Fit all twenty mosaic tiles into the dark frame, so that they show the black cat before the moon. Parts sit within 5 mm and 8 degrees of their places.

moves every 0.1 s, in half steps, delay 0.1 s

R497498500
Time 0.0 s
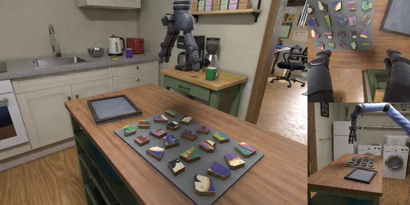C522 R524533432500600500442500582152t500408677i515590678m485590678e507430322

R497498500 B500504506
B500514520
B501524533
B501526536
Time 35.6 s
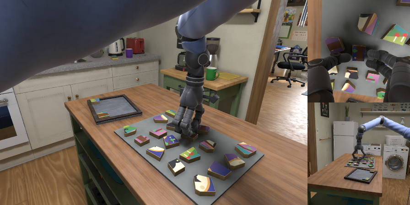C522 R534590401498600498439497421040t500468659i515531660m485530660e538467300

R496512498
R496514498
R497510500
R498506501
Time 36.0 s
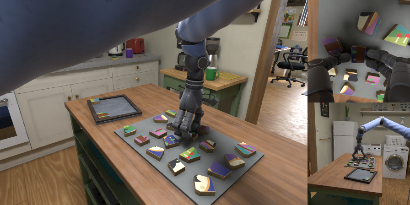C522 R534593401498600498439497421040t500468659i515531660m485530660e539468300

hold
R497500500
Rt500504500i500496500m500496500e498498501
Rt500507500i500493500m500493500
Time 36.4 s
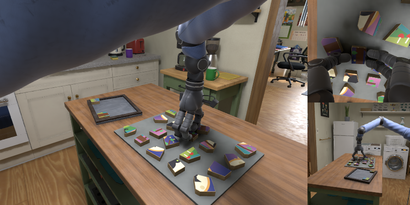C522 R534594401498600498439497421039t500468659i515531660m485530660e539469300

Rt500502499i500499499m500499499
Rt500501500i500498500m500498500
Rt500498500
Rt500501499i500497500m500497500
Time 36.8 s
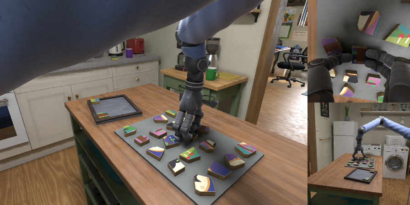C522 R534594401498600498439497421032t500472659i515527660m485526660e538468300

Rt500502500i500497500m500497500
Rt500502500i500495500m500499500
Ri500499500
Rt500504498i500498499m500497499
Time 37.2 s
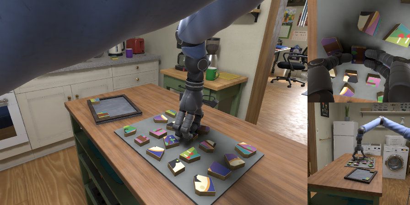C522 R534594401498600498439497421031t500472659i515525661m485525660e538468300

Rt500505497i500497498m500496498
R497496500
R497494500t500506498i500496498m500495498
R497490500
R497488500
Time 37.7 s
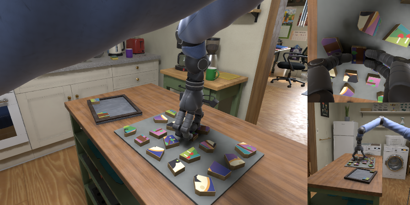C522 R534593401498600498439497421031t500472659i515525660m485525660e538468300

hold
hold
hold
R490478506500506500500t500505498m500496499
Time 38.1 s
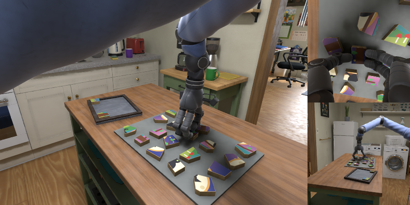C522 R534592401498600498439497421030t500472659i515525660m485525660e538467300

R480460514500514500500t500504498i500497499
R465458524500526500500m500497499
R452470533499538498500
R438482545500554500500t500503498i500498499e495502544
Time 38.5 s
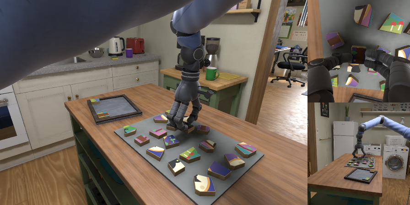C522 R529586404498600498428497430031t500472659i515525660m485525660e537465301

R426490555500564500500e496508554
R421494559500568500500m500498499e497514561
R420498557500568500500t500503499e495518562
R420498557501570502500e492518565
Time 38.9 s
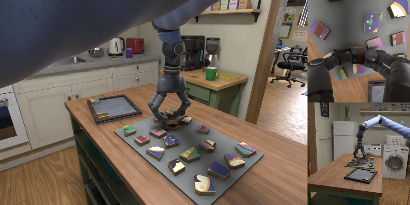C522 R511584418498600499403498478031t500472659i515525660m485525660e535466317

R422498556501570502500e482500562
R422496556501568502500e472484566
R422498556501568502500e476498568
R421496559501570502500e483514567
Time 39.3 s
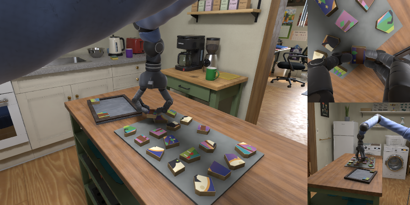C522 R496584429498600500403498523031t500472659i515525660m485525660e531465328

R423498558501568502500e483524567
R422500556501568502500e477520569
R422500556501568502500e462492569
R431502548500558500500e461488562
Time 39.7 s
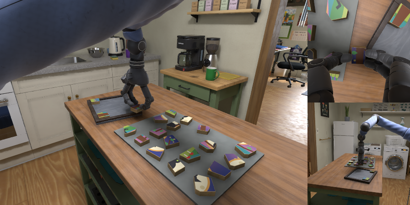C522 R480585442498600501428498569031t500472659i515525660m485525660e526467343

R446502538500546500500e475504548
R464504525501532502500
R479504515501520502500
R490506506
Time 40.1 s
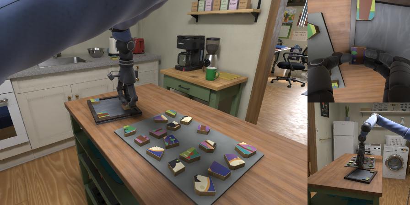C522 R470586449499600502452498588031t500472659i515525660m485525660e519466355

R494506502
R497504500
R497502500
hold
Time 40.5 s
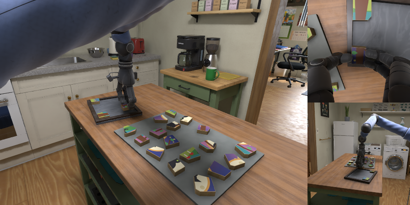C522 R469587450498600502454498589031t500472659i515525660m485525660e519468356

hold
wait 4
R503498503502502499500
R508498506
R509500508
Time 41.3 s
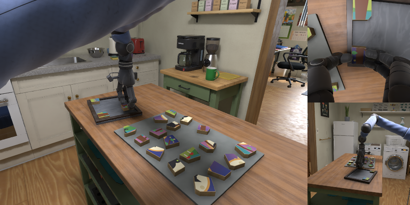C522 R469587450499600502454497589031t500472659i515525660m485525660e519468356

R509500508
R505498506
R503498503500502500500
R498502501
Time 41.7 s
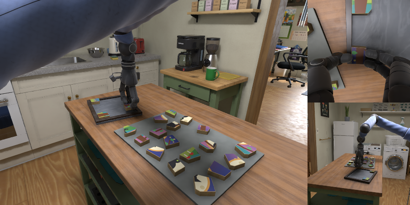C522 R472588452499600502455497589031t500472659i515525660m485525660e519469356

R497504500
R497508500
R497510500
R497510500
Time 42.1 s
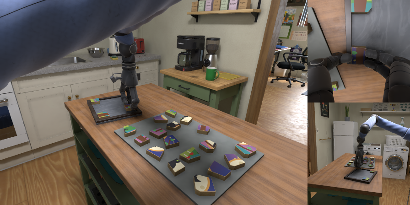C522 R472589452499600502455497590031t500472659i515525660m485525660e520470356

R497508500
R502506499
R506506498
R504506499
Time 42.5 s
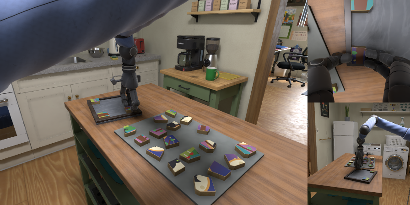C522 R473591452499600502455497589031t500472659i515525660m485525660e520471357

R500508500t500502499i500498499
Rt500500499i500499500m500499500
R499498498t500499500i500501500m500501500
Rt500497500i500502500m500502500
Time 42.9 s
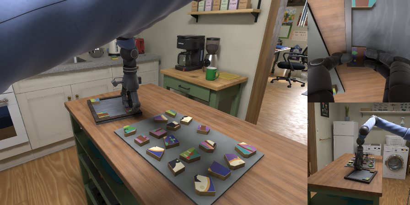C522 R473593452499600502455497589031t500472659i515526660m485526660e521472357

Rt500496501i500504500m500503500
hold
Rt500498500m500502500
R497498503
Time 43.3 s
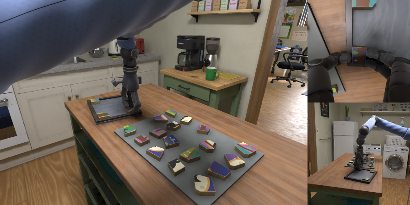C522 R474593451499600502455497589037t500469659i515529661m485529661e521472356

Rt500500499
hold
hold
R497490500e496492501
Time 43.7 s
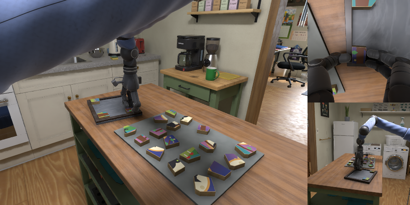C522 R473593452499600502455497589039t500468658i515530661m485530661e521472357

R499482498t500497500i500504499m500504499
R504474489500498500500t500494502i500506501m500506501
R513470478500496500500
R527470461500494500500t500497502i500503502
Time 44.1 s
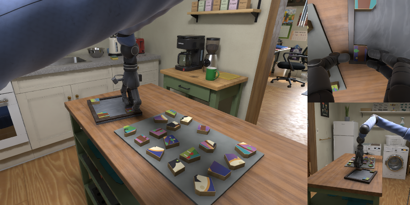C522 R475589450499600502455497589047t500465659i515534661m485534661e520469355

R542474441499492498500
R559484421499488498500e535486415
R570492406500486500500e542494398
R575496400498486501500e543498390
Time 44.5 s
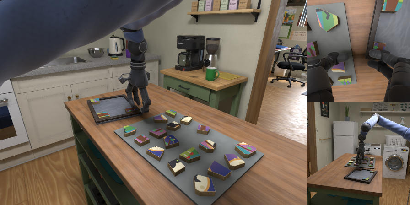C522 R486585436499600503448497585050t500463661i515536662m485535662e526466341

R575496397497486500500e539500388
R573498398499484498500e532504389
R573498401499484498500e528506387
R575498400497486500500e522508387
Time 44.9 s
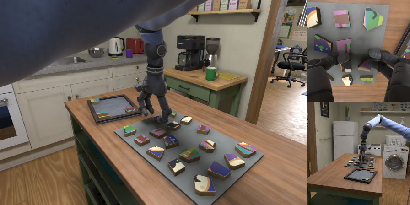C522 R503585413498600503438497579050t500463661i515536662m485535662e535465315

R575498400497486500500e518510388
R575496400499486498500e513514386
R575498400499486498500e509516387
R575498400499486498500e503518390
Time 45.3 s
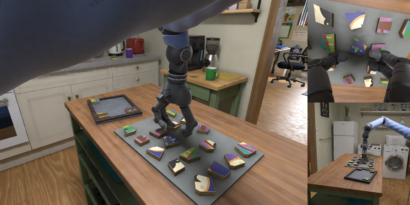C522 R520585391498600502430497571050t500463661i515536662m485535662e539467289

R575498400499484498500e499520393
R575500400499484498500e496524396
R573502404499486498500e492526404
R564506414499488498500e491524421
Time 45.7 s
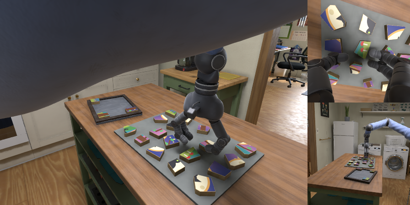C522 R539586366497600502421496562050t500463661i515536662m485535662e538473258

R550508432499490498500
R532508457497494497500
R520510475
R508508491499498498500
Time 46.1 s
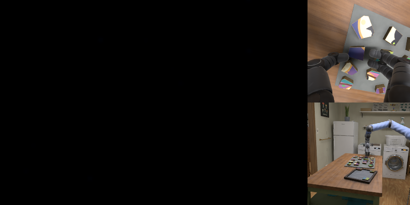C522 R547588355498600502418497558050t500463661i515536662m485535662e537476249

R500506497
R497502500
R497500500
hold
